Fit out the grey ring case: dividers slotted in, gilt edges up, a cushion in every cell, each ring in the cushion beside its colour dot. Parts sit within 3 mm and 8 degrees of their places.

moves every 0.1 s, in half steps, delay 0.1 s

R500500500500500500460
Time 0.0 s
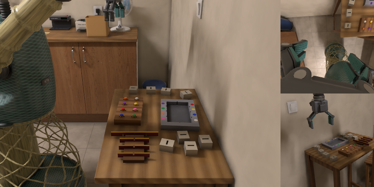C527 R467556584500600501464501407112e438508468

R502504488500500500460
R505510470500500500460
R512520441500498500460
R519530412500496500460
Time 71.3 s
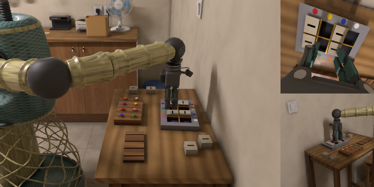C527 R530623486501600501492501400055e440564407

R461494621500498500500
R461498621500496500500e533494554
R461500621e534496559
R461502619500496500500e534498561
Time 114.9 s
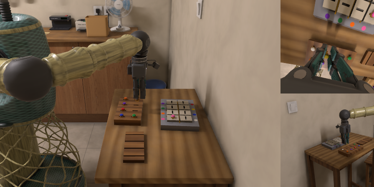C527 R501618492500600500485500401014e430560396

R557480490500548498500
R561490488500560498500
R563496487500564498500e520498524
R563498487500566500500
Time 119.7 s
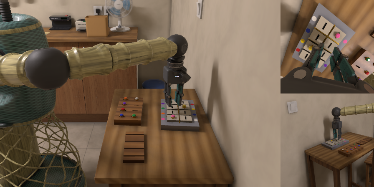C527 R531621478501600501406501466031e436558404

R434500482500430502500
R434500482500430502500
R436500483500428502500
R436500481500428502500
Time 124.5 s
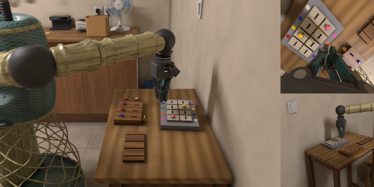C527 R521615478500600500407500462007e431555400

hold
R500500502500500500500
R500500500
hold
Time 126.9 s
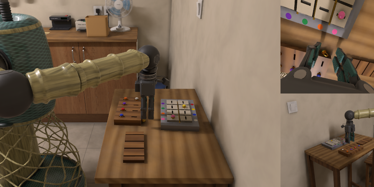C527 R507627467500600501493501400048e419566385

R501498506492500501492
R500496510482500501500
R502494514473500501500
R501494516469500503500
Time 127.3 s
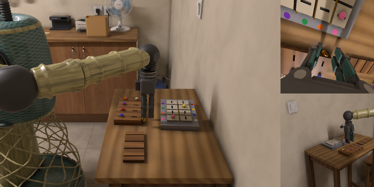C527 R507627469500599489493489401040e424562390

R500496514471500501500
R500500512478500500500
R500508502488500500500
R499520496496500501500
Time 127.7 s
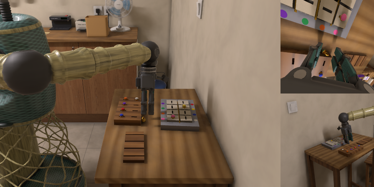C527 R507627471499596473493473404040e429557397

R499526492
R499526494
R499520496
R499516496
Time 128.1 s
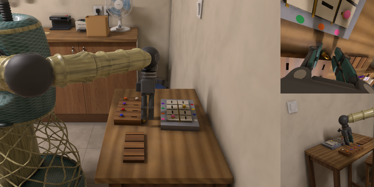C527 R507633469498596473493473404040e429559396

R501512496
R500508498
hold
R500500500500500500485
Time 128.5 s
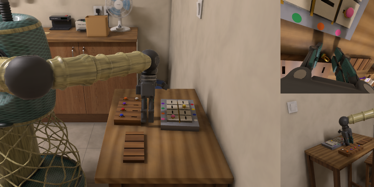C527 R507635468498596473493473404040e429560396

hold
hold
hold
hold
R500500502500500500496
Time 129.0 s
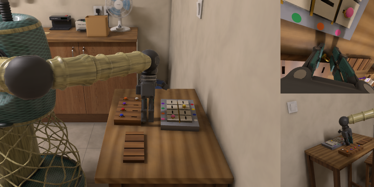C527 R507634468498596473493473404028e429560396

hold
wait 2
R504494501
R506486499
R505474497e498494500
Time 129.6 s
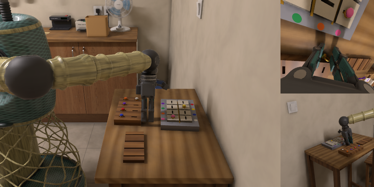C527 R508634468498596473493473404028e430559396

R503466494500502498500e493492495
R507468481503506494500
R510476467504510490500
R511486457505516483500
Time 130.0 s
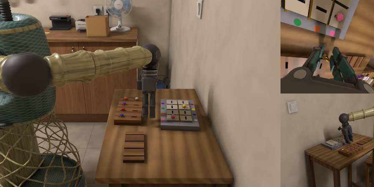C527 R509627465500597474489474404028e426558393

R514492456506522477500
R514494454507524473500
R514496454507526471500
R514498456505526470500
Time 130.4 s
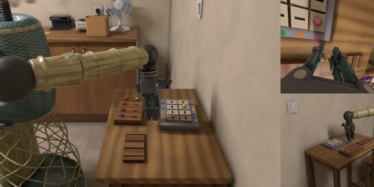C527 R512625455513597478470482406028e417559385

R514500454503526470500
R514500454501526472500e465512469
R514500454499526471500e470514474
R514502456497526471500e475512479
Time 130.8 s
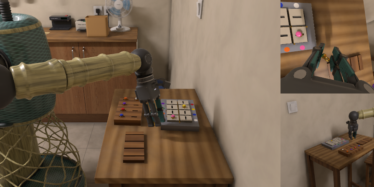C527 R515625445529592475449493414028e410561379

R514504456495526471500e479510482
R514508456494522477500e482510485
R511514457495516483500
R509520471498510489500
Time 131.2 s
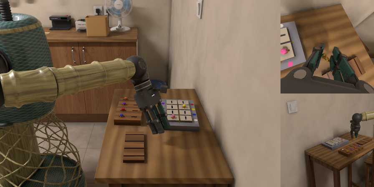C527 R518627435541585466434502425028e406563375

R504522487499504494500
R501520494
R500516500
R500512500
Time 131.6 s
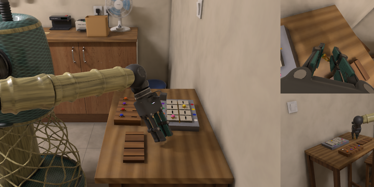C527 R519632432543583464432504427028e405565375

R500508500
hold
R500500502
R500500502
hold
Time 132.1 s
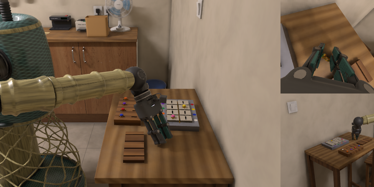C527 R519633432543583464432504427028e406566375

R500500500500500500516
hold
hold
hold
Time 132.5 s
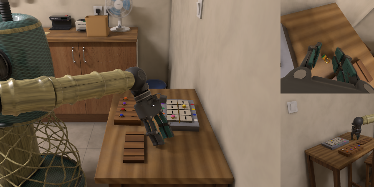C527 R519633432543583464432504427044e405566375

hold
hold
hold
hold
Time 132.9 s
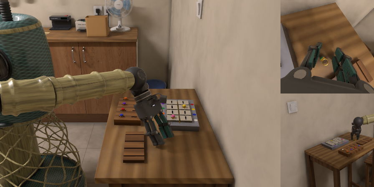C527 R519633432543583464432504427044e405566375

hold
hold
hold
R500492502
R500482502
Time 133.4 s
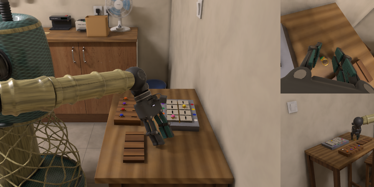C527 R519633432543583464432504427044e405566375

R500474502500502502500
R500472502500506502500e502492502
R503478505503518505500
R505486505507532507488
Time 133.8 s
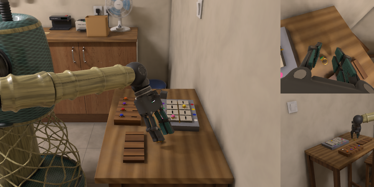C527 R519628432541584463429504430044e407563376

R507492505512548510500
R507498507516562511500
R509502508521574510500e552512538
R511502508525580508500e547522533
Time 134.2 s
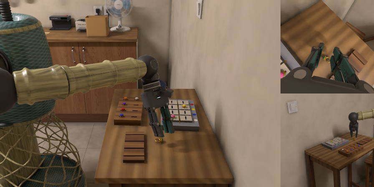C527 R520627433519590461407504463032e417563383

R509504506527582507500e536524525
R507502505526582501500e522522514
R505506505525582496500e508526501
R504506503526582492500
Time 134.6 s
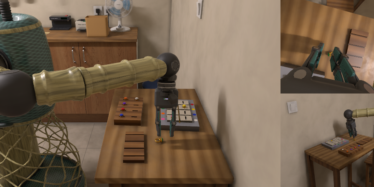C527 R522627434496597476403502525032e422569387

R504508503524582488500
R502506502521582485500
R503506505512580488500
R503506507505578493500e490512490
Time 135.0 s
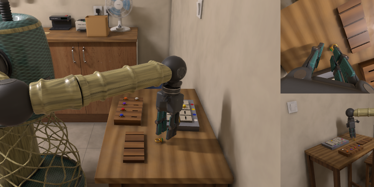C527 R523629435496600496436500577032e419572383

R503508509503568496500
R501508506500554498500
R501504504500538500500
R502504502500522500500
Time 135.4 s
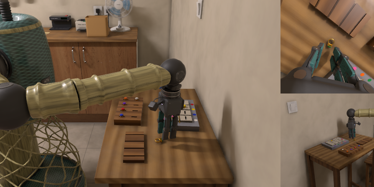C527 R524631436497600500478500598032e419573383

R502504500500510500500
R500502500
hold
hold
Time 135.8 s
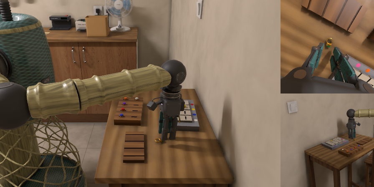C527 R524631436497600500485499599032e419573383

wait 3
R500506500500502500500
R500512498
R500518498500502500500
R500520500
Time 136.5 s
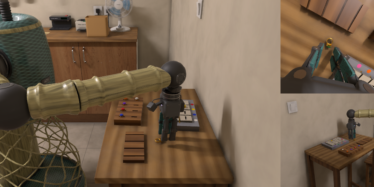C527 R524633436497600500486499599032e419574383

R500516502
R500510502
hold
R498502500
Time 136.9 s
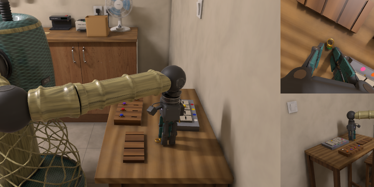C527 R524636436497600500486499599032e419575383

R498500500500500500477
hold
hold
hold
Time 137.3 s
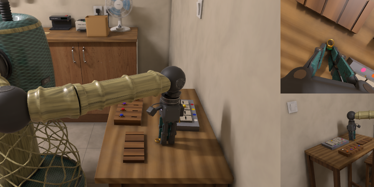C527 R524636436497600500486499599015e419576382

hold
hold
R500488502500500498500
R500474502499500494500
R499458504500502490500
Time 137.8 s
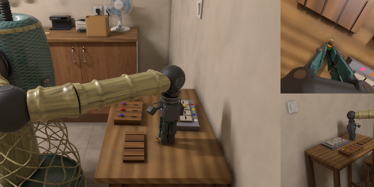C527 R524634436499600500487500599015e418574382

R501450508500502486500e484486489
R504448515501502480500
R504452521502504476500
R507456530501504470500
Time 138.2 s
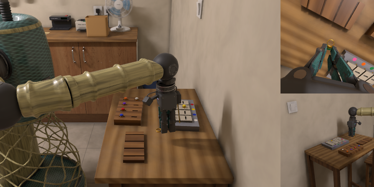C527 R524623439513599501489501599015e413571379

R508464536500504465500
R509474542502504464500
R508482548503504462500
R509488550503504462500e484512487
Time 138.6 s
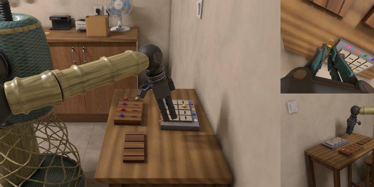C527 R526617448539592500493503600015e409569376

R509490550503504462500e490518490
R510496548501504462500e497518495
R510496548501504462500e499520496
R509498550503504462500
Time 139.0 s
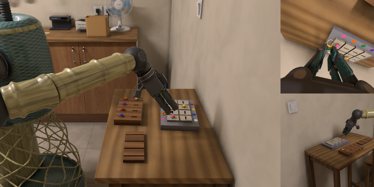C527 R528615458563578499497504600015e408573375

R508498550503504462500
R508498550501504462500
R508500550500504464500
R509502552501504462500
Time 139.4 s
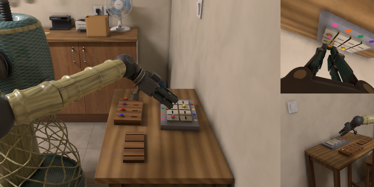C527 R530615469582557497501503600015e410579376

R509502550501504462500e526560515
R508504548501506462500
R508506546502506464500
R507506542502504466500
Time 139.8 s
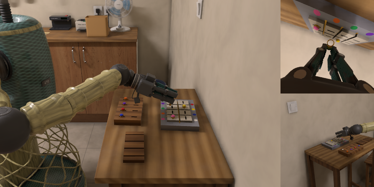C527 R532615480594533495505501600015e417591380

R504510533501504472500
R504514523500504478500
R503514519499502482500
R502512511500502486500
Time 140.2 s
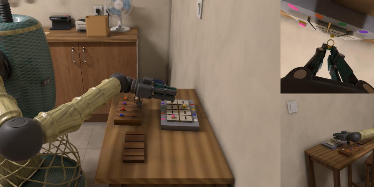C527 R533618486598516493507500600015e421601384

R499510504499502492500
R500510502
hold
R500500500
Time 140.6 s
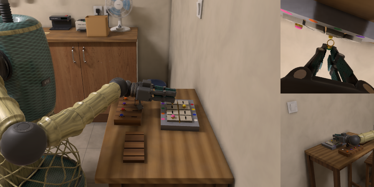C527 R533619486599513492508500600015e422603385

hold
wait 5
R498504500
R498508500500498500500
R498510500
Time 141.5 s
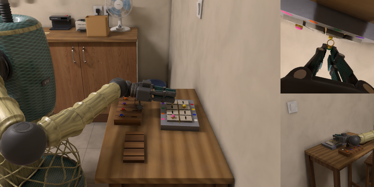C527 R533620486599513492508500600015e421604384

R500510500
R500508502
R500508502
R498512500
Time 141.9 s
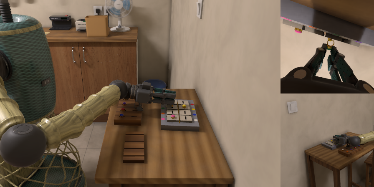C527 R532622486599513493507500600015e421605384

R498514500
R500514500
R500510502
hold
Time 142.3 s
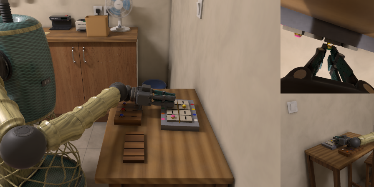C527 R532625486599513493507500600015e421606384

hold
hold
R500500500500500500511
hold
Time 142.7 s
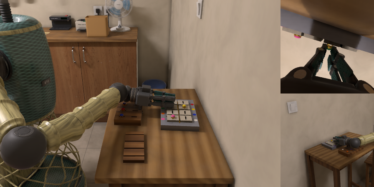C527 R532625486599513493507500600021e421607385

hold
hold
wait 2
R500486500500500502500
R500476502501500506504
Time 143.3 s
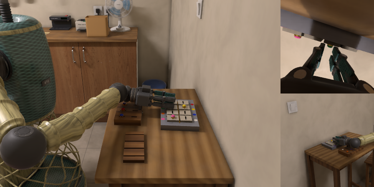C527 R532624486599513493507500600026e421606384

R495472503502500511500
R493474505501500516500
R487478506500500522500
R478484510501500529500
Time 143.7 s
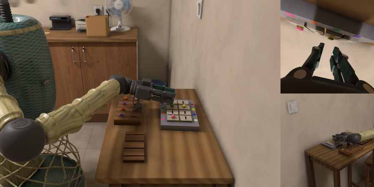C527 R531619487597525493507499600030e421598384

R471490515502500535500
R464496518504500537500
R460498519503500539500
R458498521503500541500
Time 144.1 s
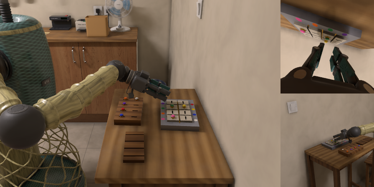C527 R523618490587549494507499600030e423588385

R458498521501500541500
R460500521501500541500
R460500521503500541500e515472517
R460500521503500541500e517478519
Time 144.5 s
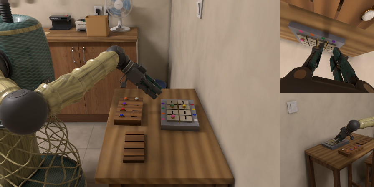C527 R514618495569573495507499600030e426580388

R460502521503500541500e517484517
R460504521503500539500
R460506521503500539500
R460508519501500541500
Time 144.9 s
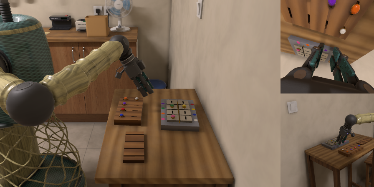C527 R505618500545589498507499600030e430576392

R462508520501500541500
R464510520503500539500
R466510518502500537500e521510522
R473510516500500533500e521512522
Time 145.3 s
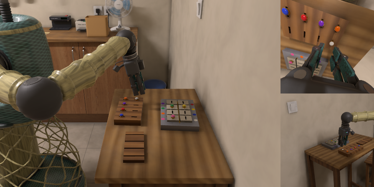C527 R497620504518598500507499600030e434576397

R480512511501502527500e516516515
R486514508501502520500
R493516505502500513500
R498514502501500508500
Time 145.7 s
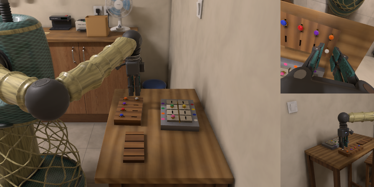C527 R493623506502600501507499600030e437579400

R498508500
hold
hold
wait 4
R500510500
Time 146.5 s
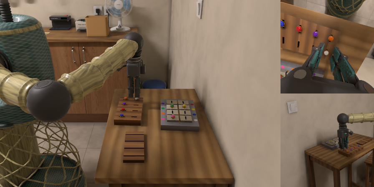C527 R493624506501600501508499600030e437580400

R500520500
R500524500
R500522500
R500514500
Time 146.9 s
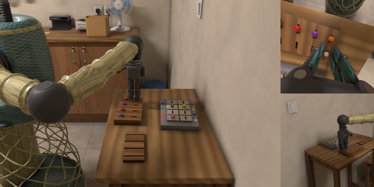C527 R493628506501600501508499600030e437582400

R500506502
R500502502
R500500502500500500479
hold
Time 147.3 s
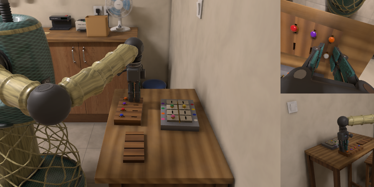C527 R493630506501600501508499600030e437582400

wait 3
R500500500
hold
hold
R500476500
